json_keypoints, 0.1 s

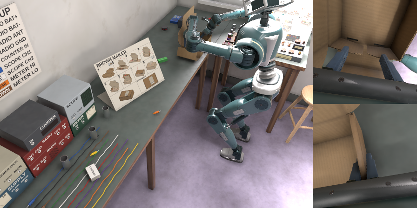R 478 -271 32, 51 -1 -86, 0 -100 1, 9. L 473 -24 80, 1 -1 -100, -100 0 -1, 72. Base. Camera -77 1563 1083, 34 -64 -69, -89 -46 0
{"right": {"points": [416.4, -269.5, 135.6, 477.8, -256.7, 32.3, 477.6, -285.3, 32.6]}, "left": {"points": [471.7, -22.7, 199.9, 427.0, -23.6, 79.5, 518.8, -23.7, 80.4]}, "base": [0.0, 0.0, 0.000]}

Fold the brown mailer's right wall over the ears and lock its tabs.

{"right": {"points": [416.0, -268.8, 134.9, 477.7, -255.6, 32.0, 477.6, -282.0, 31.9]}, "left": {"points": [472.3, -22.4, 191.2, 426.3, -23.4, 71.1, 518.4, -23.2, 71.2]}, "base": [0.1, 0.0, 0.000]}
